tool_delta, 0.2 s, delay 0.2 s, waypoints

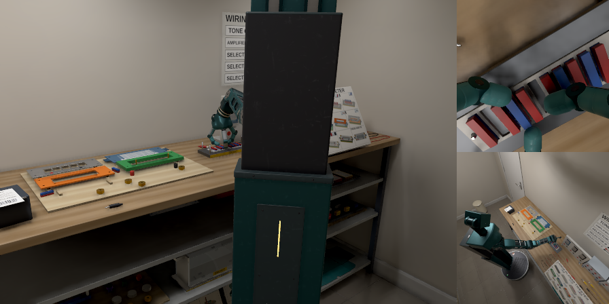R -9 478 1646, 11 99 9, 92 -7 -38, 39, tips 0 -31 137, 18 10 132, -27 15 137. Base. Camera 503, 1 29 96, 100 -2 0

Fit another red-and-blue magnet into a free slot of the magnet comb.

R500500500500500500512t500498503i511506506m497502502 B500500500
